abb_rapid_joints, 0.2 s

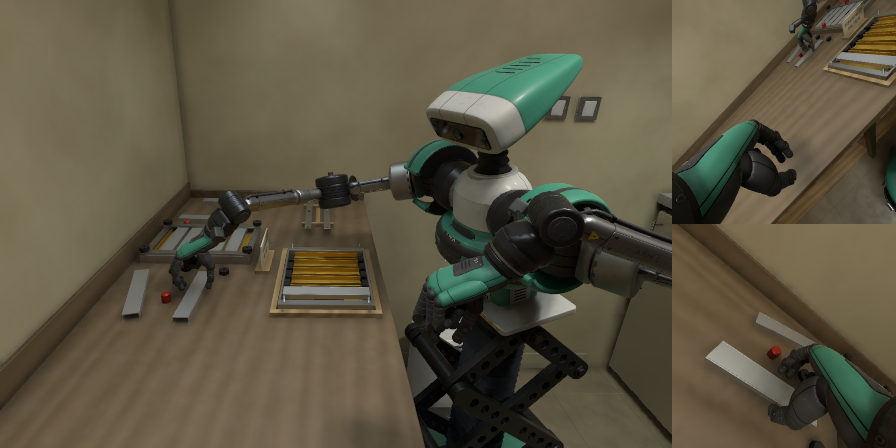R joints 80 35 -66 74 43 -73 52, 693 -217 31, 0 1 -100, 97 -26 0, 47, tips 15 16 125, 24 77 126, 6 78 125, -10 40 66, -21 39 60. L joints 96 115 -60 140 113 -70 0, 327 310 194, -1 0 -100, -88 48 1, 16, tips 15 -31 125, 23 -61 126, 7 -62 126, -10 -40 66, -21 -39 59. Torso joints 212. Base. Camera 638 757 573, -27 -88 -38, -96 29 3
T_ROB_R: MoveAbsJ [79.7,34.8,-65.6,73.6,42.6,-73.0,51.9], vmax, fine, tool0;
T_ROB_R: g_MoveTo 46.8;
T_ROB_R: Set_thumb [14.5,15.9,124.5];
T_ROB_R: Set_index [24.2,77.4,125.7];
T_ROB_R: Set_middle [6.5,78.0,125.1];
T_ROB_R: Set_ring [-9.7,40.1,66.0];
T_ROB_R: Set_little [-21.3,39.4,59.8];
T_ROB_L: MoveAbsJ [96.0,115.1,-59.5,139.8,112.9,-69.7,-0.2], vmax, fine, tool0;
T_ROB_L: g_MoveTo 15.6;
T_ROB_L: Set_thumb [15.5,-31.2,124.8];
T_ROB_L: Set_index [23.3,-61.5,125.7];
T_ROB_L: Set_middle [6.7,-62.0,125.6];
T_ROB_L: Set_ring [-10.0,-40.1,65.8];
T_ROB_L: Set_little [-21.5,-39.2,59.1];
Set_torso [212.1];
Set_base [0.0,0.0,0.0];

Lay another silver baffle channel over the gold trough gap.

T_ROB_R: MoveAbsJ [78.4,34.6,-65.8,73.1,41.7,-71.6,52.5], vmax, fine, tool0;
T_ROB_R: g_MoveTo 46.4;
T_ROB_R: Set_thumb [14.6,15.9,124.5];
T_ROB_R: Set_index [24.1,77.4,125.7];
T_ROB_R: Set_middle [6.4,77.4,125.0];
T_ROB_R: Set_little [-21.3,39.7,59.4];
T_ROB_L: g_MoveTo 15.7;
T_ROB_L: Set_thumb [15.3,-31.4,125.0];
T_ROB_L: Set_middle [6.7,-62.0,125.7];
T_ROB_L: Set_ring [-10.0,-40.0,65.9];
T_ROB_L: Set_little [-21.2,-39.2,58.5];
Set_base [0.1,0.1,0.0];
